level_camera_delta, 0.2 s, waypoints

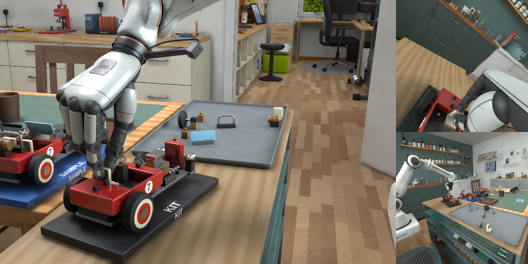R -159 279 692, -7 100 -4, -54 -7 -84, 0, tips 21 53 176, 23 78 179, 9 64 89, -15 61 80, -31 60 72. Base. Camera 1137, 0 30 95, 100 -1 0

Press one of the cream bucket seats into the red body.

R500498500500500500501t500500500i500500500m500500500r500500500l501500500 B500500500
